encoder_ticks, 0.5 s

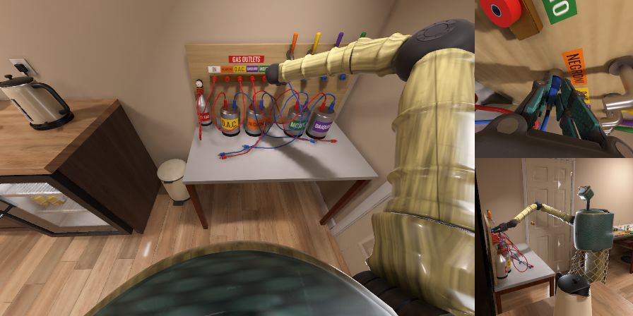R joints 121 32 42 80 46 61 45, 1053 -394 349, 76 -54 -36, -4 -59 81, 19. Torso joints 557. Base. Camera 127 -10 687, 69 -8 -72, -12 -99 0
3423,2407,2522,2961,2569,2738,2556,19,557,0,0,2048

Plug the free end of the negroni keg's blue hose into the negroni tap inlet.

3415,2405,2525,2945,2566,2717,2552,0,557,0,0,2048
